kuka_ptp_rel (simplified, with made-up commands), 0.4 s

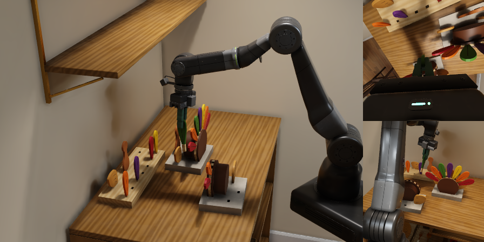R joints -39 37 65 10 75 16, 523 336 250, -7 16 -99, 35 -92 -17, 7. Torso joints 456. Base. Camera -725 1341 1046, 70 -56 -44, -63 -77 -2

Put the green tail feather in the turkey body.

PTP_REL {A1 0.13, A2 -5.33, A3 5.32, A4 0.00, A5 0.71, A6 25.15}
GRIP(0.0)
